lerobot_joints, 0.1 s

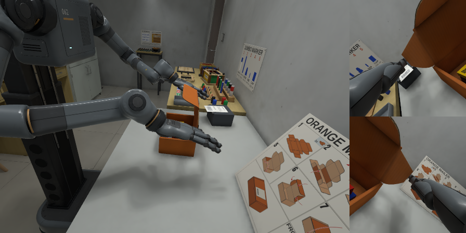R joints -3 46 -20 114 10 -47 41, 568 -302 904, 26 0 -97, 97 1 26, 26, tips 55 104 74, 33 141 99, 6 153 101, -22 144 97. L joints 24 44 -53 108 0 -55 65, 596 116 900, 25 -3 -97, -96 13 -25, 26, tips 56 -104 74, 33 -139 102, 6 -153 101, -21 -141 101. Torso joints 716. Base. Camera 518 -720 1249, 2 88 -47, 100 2 8
{"right_j1.pos": -2.9, "right_j2.pos": 45.7, "right_j3.pos": -19.6, "right_j4.pos": 113.7, "right_j5.pos": 10.1, "right_j6.pos": -47.2, "right_j7.pos": 40.9, "right_grip.pos": 27, "right_thumb_x.pos": 55.4, "right_thumb_y.pos": 104.0, "right_thumb_z.pos": 74.1, "right_index_x.pos": 33.0, "right_index_y.pos": 140.6, "right_index_z.pos": 99.4, "right_middle_x.pos": 5.6, "right_middle_y.pos": 152.5, "right_middle_z.pos": 101.2, "right_ring_x.pos": -21.8, "right_ring_y.pos": 143.9, "right_ring_z.pos": 97.1, "left_j1.pos": 24.1, "left_j2.pos": 44.4, "left_j3.pos": -52.7, "left_j4.pos": 107.6, "left_j5.pos": -0.2, "left_j6.pos": -55.2, "left_j7.pos": 65.2, "left_grip.pos": 27, "left_thumb_x.pos": 55.8, "left_thumb_y.pos": -103.7, "left_thumb_z.pos": 73.6, "left_index_x.pos": 32.8, "left_index_y.pos": -138.5, "left_index_z.pos": 101.7, "left_middle_x.pos": 5.6, "left_middle_y.pos": -152.9, "left_middle_z.pos": 101.1, "left_ring_x.pos": -21.5, "left_ring_y.pos": -140.8, "left_ring_z.pos": 101.4, "t1.pos": 716.4, "forward.pos": 0.0, "left.pos": 0.0, "turn_left.pos": 0.0}

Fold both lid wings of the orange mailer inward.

{"right_j1.pos": -4.8, "right_j2.pos": 45.4, "right_j3.pos": -19.7, "right_j4.pos": 116.0, "right_j5.pos": 8.4, "right_j6.pos": -47.8, "right_j7.pos": 41.6, "right_grip.pos": 28, "right_thumb_x.pos": 57.4, "right_thumb_y.pos": 103.6, "right_thumb_z.pos": 74.1, "right_index_x.pos": 33.3, "right_index_y.pos": 143.5, "right_index_z.pos": 95.2, "right_middle_x.pos": 5.6, "right_middle_y.pos": 152.6, "right_middle_z.pos": 101.1, "right_ring_x.pos": -21.8, "right_ring_y.pos": 144.1, "right_ring_z.pos": 97.0, "left_j1.pos": 23.2, "left_j2.pos": 44.9, "left_j3.pos": -53.6, "left_j4.pos": 109.7, "left_j5.pos": -1.6, "left_j6.pos": -56.4, "left_j7.pos": 66.4, "left_grip.pos": 28, "left_thumb_x.pos": 57.4, "left_thumb_y.pos": -103.7, "left_thumb_z.pos": 73.6, "left_index_x.pos": 32.9, "left_index_y.pos": -142.8, "left_index_z.pos": 96.3, "left_middle_x.pos": 5.6, "left_middle_y.pos": -153.0, "left_middle_z.pos": 100.9, "left_ring_x.pos": -21.5, "left_ring_y.pos": -144.3, "left_ring_z.pos": 96.9, "t1.pos": 716.4, "forward.pos": 0.0, "left.pos": 0.0, "turn_left.pos": 0.0}
